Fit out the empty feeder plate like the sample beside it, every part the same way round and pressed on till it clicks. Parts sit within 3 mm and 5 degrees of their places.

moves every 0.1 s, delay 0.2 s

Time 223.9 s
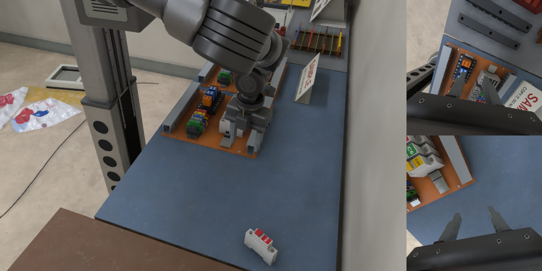C541 R532656415500600500585500448061e511553368 L550640589499600500599500484039e528545639

R506503416499510500500e465494475
R505503422500510500500e473496482
R504503431500509500500
R503503442499507500500
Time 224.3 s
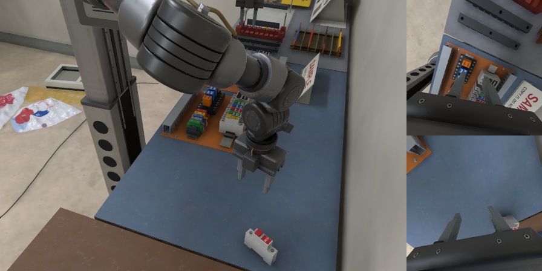C541 R535657381500600500577500436061e495551354 L550640589499600500599500484039e528545639

R503502457499505500500
R502502473
R501501485500502500500
R500500493
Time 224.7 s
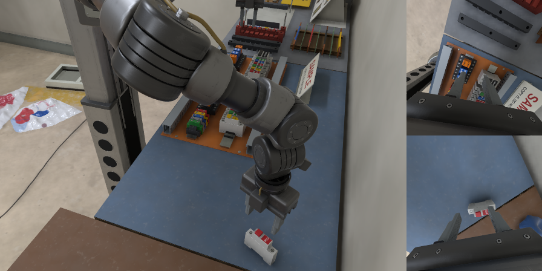C541 R536658358500600500570501429061e489550350 L550640588499600500599500484039e528545639

R500500497
R500500499
hold
hold
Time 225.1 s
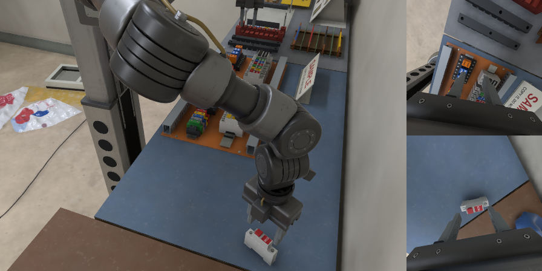C541 R537658353500600501569501428061e489551350 L550640589499600500599500484039e528545639

R500504500
R500509500
R499518500
R499524499499500499500
R499523499
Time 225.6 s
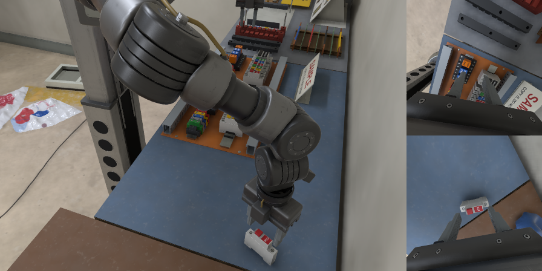C541 R537660353499600500569501428061e489552350 L550640589499600500599500484039e528545639

R500515500500500499471
R500506501
R500502500
hold
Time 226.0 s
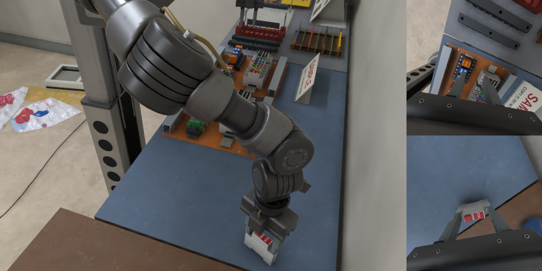C541 R537668353500600500569500428061e490557352 L550640589499600500599500484039e528545639

hold
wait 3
R500497501
R500485502500499500500
R499470505e494477493
